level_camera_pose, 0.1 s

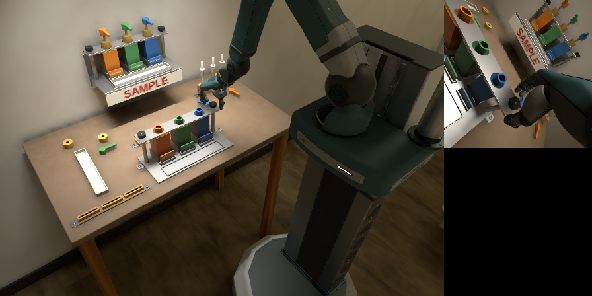R -23 739 1053, 9 99 14, -83 0 56, 54, tips 12 11 125, 21 80 125, 4 80 125. Base. Camera 1720, 1 67 74, 100 -2 0
R494685513509599514417500556054t500500500i500500500m500500500 B500500500

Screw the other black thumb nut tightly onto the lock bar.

R494685513512597523411500545052t503502500
